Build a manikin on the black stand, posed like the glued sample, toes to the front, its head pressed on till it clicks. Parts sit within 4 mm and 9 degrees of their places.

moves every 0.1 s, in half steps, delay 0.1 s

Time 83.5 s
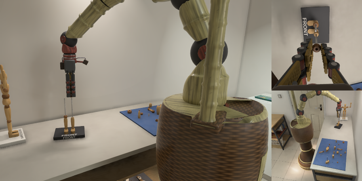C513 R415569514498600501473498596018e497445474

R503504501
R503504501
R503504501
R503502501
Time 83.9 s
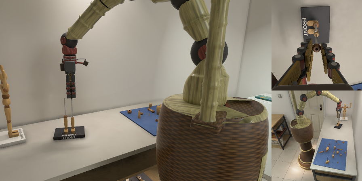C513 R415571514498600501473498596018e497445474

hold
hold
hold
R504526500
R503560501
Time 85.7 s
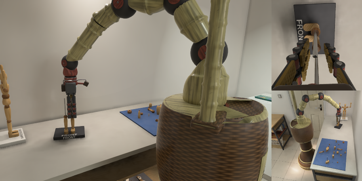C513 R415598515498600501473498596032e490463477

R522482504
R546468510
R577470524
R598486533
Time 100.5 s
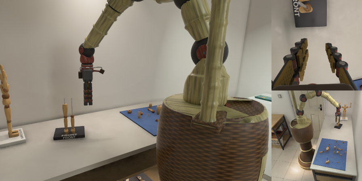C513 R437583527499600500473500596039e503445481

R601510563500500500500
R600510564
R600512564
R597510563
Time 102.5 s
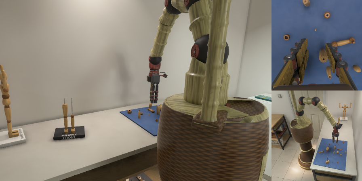C513 R534597592498600500473500596039e550452519

R550514528
R525512514
R509510504
R502504499
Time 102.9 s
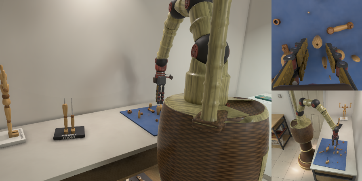C513 R543601598499600500473500596039e556457524

hold
R501496497
hold
hold
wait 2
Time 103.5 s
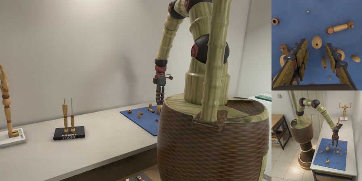C513 R543601598499600500473500596039e556458525

R497496495
hold
R499496494
hold
hold
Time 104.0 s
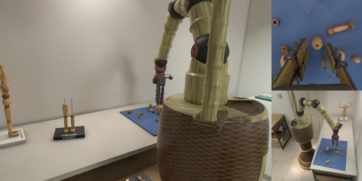C513 R543601598499600500473500596039e555457524

hold
R503514501
R505532502502500499500
R504542500
R503534501502500499461
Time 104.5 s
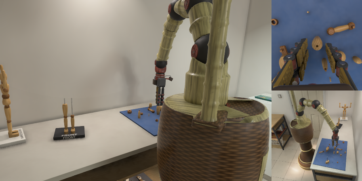C513 R543606598500600500473499596039e555461526

R501522497
R500510496
R500502496
hold
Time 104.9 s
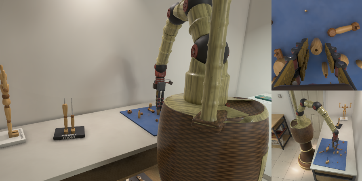C513 R543611598500600501473499596029e555464527

hold
R501478497
R497458495
R481440485
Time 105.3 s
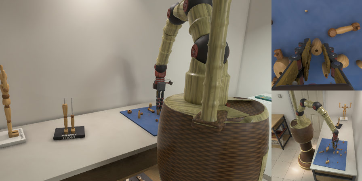C513 R543610598500600501473499596025e555463527

R460438471
R436444454
R418454445
R411462440
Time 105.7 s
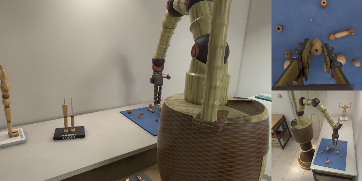C513 R536599594500600502473498596025e552454521

R409462441
R411462440
R411460440
R410460438
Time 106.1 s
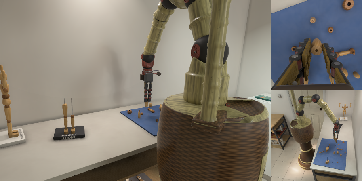C513 R518592582500600501473499596025e543446512

R408460439
R408462439
R409462441
R409462441
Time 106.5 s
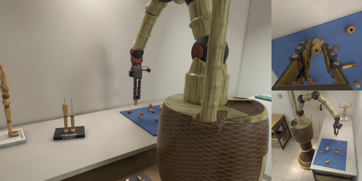C513 R500585570500600501473499596025e535440504

R409460441
R410462438
R410460438
R409460441
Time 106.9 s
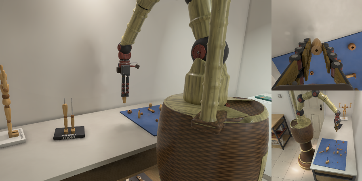C513 R482578558500600501473499596025e527436495

R409460441
R409462441
R411462440
R411462440
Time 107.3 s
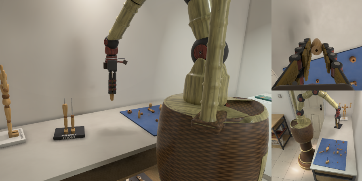C513 R463570546500600501473499596025e520434488

R411462440
R409462441
R409462441
R410462442
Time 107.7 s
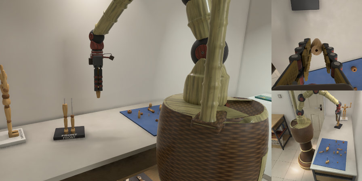C513 R445563534500600501473499596025e513433481

R412462441
R413462443
R418466445500500500500
R435478457
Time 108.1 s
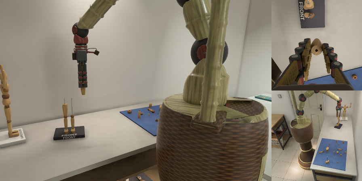C513 R424556520500600501473499596025e504434474

R453490470
R478502484
R492504493
hold
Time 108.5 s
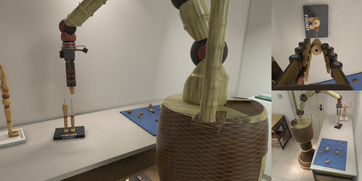C513 R416554514501600501473499596025e500436472

R503498501
hold
hold
hold
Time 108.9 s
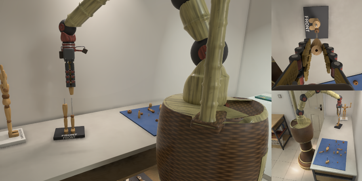C513 R415555514500600501473499596025e500437472

hold
hold
R508496503
R509496504
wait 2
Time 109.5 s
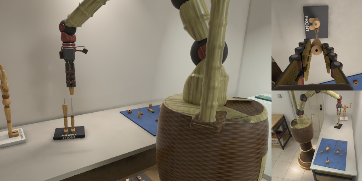C513 R416555515500600501473499596025e500436473

hold
R499506498498500501500
R499516498497500504500
R500518500
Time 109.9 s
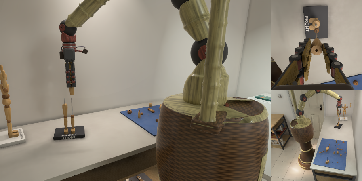C513 R416556514500600500473500596025e500437473

R503512501
R503506501
R504504498
R504504498
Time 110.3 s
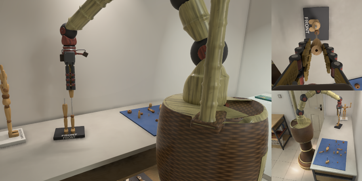C513 R415559515499600499473500596025e499438474

R504504500
R503504501
R503504501
hold
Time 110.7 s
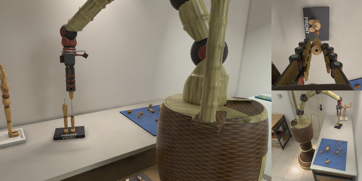C513 R415561514499600500473500596025e498439474

hold
hold
R504522500
R503552501
R504582500
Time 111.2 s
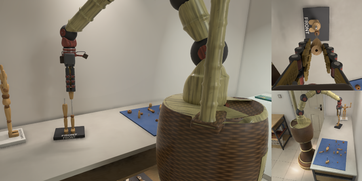C513 R415562514498600500473500596025e498440474

R501588502
R503576501
R504554500501500502514
R504528500
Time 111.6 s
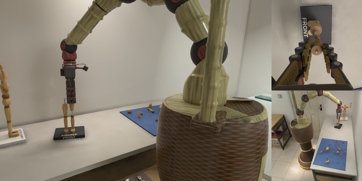C513 R415579515499600499473501596025e493449477

R504514500
R503504501
hold
hold
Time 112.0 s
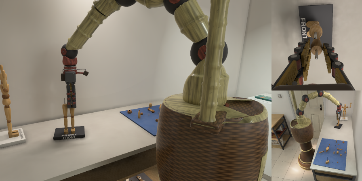C513 R415584514499600500473500596031e492451477

hold
hold
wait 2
R522482504
R544470511
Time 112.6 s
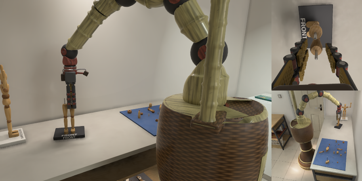C513 R416584515499600500473500596039e492450477

R573472526
R595490537
R600506552
R594514562500500500493
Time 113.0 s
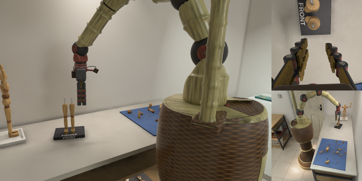C513 R430581520498600500473500596039e499444479

R587520570
R586520573
R586520573
R586518573
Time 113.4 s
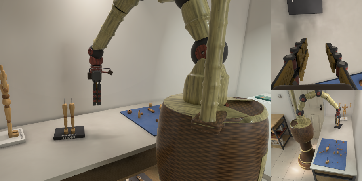C513 R447585535498600500473500596039e507443486

R585518571
R585518571
R585520571
R584520572
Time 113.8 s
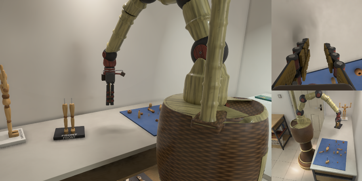C513 R464589549498600500473500596032e515444495

R584520572
R584520572
R585520571
R583518570
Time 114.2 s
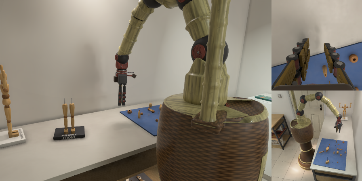C513 R483595566498600500473500596032e524449507

R583518570
R583520570
R583522570
R580524569
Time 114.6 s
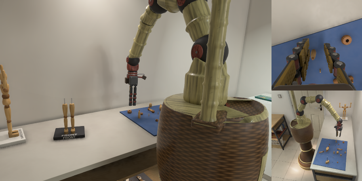C513 R497599579498600500473500596032e530452514

R575536563
R566546554
R545550536
R525540519
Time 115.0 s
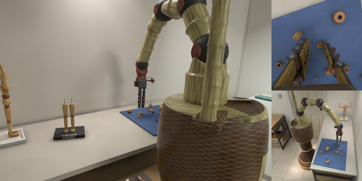C513 R512608593498600499473500596032e538463525

R509528504
R502514499
hold
hold
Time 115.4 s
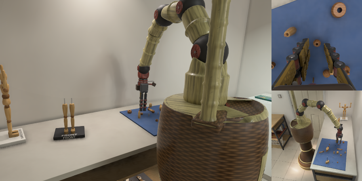C513 R513613594499600500473500596032e538466526

hold
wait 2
R497496495
hold
hold
